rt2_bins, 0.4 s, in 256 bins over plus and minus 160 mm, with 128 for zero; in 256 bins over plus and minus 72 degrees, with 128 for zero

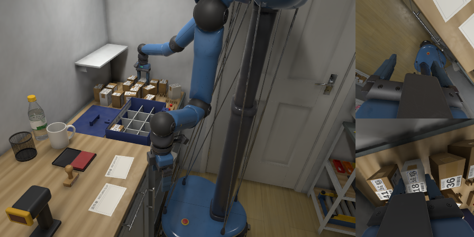R 560 -479 899, 0 0 -100, -100 5 0, 54. L 160 510 1000, 0 0 -100, 56 -83 0, 94. Base. Camera 11 1117 1639, 14 -83 -53, -98 -21 6

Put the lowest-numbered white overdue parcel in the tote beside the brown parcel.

0 125 130 176 122 128 127 117 128 128 128 128 128 128 0 128 128 128
